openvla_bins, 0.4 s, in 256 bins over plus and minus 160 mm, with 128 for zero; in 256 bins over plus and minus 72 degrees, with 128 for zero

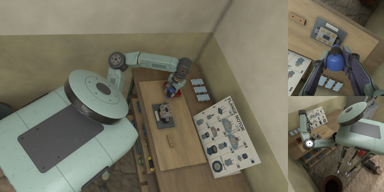R 160 -25 1366, -19 51 84, -63 -71 30, 31. Base. Camera 1341, 19 -52 -83

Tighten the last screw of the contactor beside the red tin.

127 127 128 117 156 174 46 128 128 128
